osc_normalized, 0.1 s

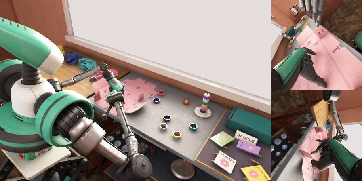R 437 -84 886, 65 -2 -76, 4 100 0, 17, tips 15 24 124, 15 69 126, 6 44 74, -10 40 66, -22 39 59. L 547 34 812, 8 -1 -100, 3 100 -1, 75, tips 15 14 122, 15 -107 123, 7 -44 74, -10 -41 66, -22 -39 59. Base. Camera -201 -716 1590, 65 52 -56, 63 -78 0

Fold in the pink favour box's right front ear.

[0.000, 0.000, -0.048, 0.000, 0.000, 0.000, 0.78, 0.000, 0.000, 0.000, 0.000, 0.000, 0.000, 0.000, 0.000, 0.000, 0.000, 0.000, 0.000, 0.000, 0.000, 0.000, 0.000, 0.000, 0.000, 0.000, 0.000, 0.000, -0.24, 0.000, -0.009, 0.003, 0.000, 0.000, 0.000, 0.000, 0.000, 0.000, 0.000, 0.000, 0.000, 0.000, 0.000, 0.000, 0.000, 0.000, 0.000]
